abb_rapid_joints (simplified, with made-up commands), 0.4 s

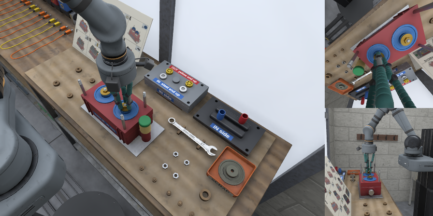R joints -63 91 24 122 -10 39 135, 405 -3 993, 0 0 -100, -13 99 0, 18. Torso joints 836. Base. Camera 155 -365 1560, 46 37 -81, 65 -76 2
MoveAbsJ [-63.3,90.8,23.9,122.0,-10.1,39.2,134.9], v10, fine, tool0;
g_MoveTo 18.0;
Set_torso [836.1];
Set_base [0.0,0.0,0.0];

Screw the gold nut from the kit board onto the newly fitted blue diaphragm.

MoveAbsJ [-59.7,87.2,22.2,124.7,-9.8,37.8,80.2], v40, fine, tool0;
g_MoveTo 27.4;
Set_base [0.1,0.0,0.0];
